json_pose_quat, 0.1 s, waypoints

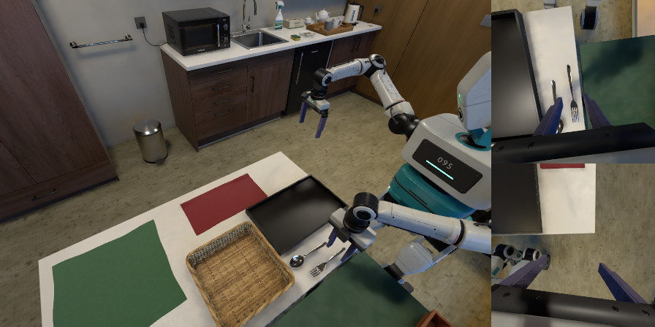R 324 -502 975, 0 0 -100, 0 -100 0, 128. L 560 39 868, 0 0 -100, -20 98 0, 52. Base. Camera 1034 256 1651, -32 -65 -69, -91 41 3
{"right": {"position": [0.324, -0.502, 0.975], "rotation": [0.000, -1.000, 0.000, 0.000], "gripper": 0.128}, "left": {"position": [0.560, 0.039, 0.868], "rotation": [0.000, -0.099, 0.995, 0.000], "gripper": 0.052}, "base": [0.000, 0.000, 0.000]}

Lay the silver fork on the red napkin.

{"right": {"position": [0.323, -0.502, 0.975]}, "left": {"position": [0.560, 0.039, 0.866], "rotation": [-0.002, -0.094, 0.996, 0.001]}}
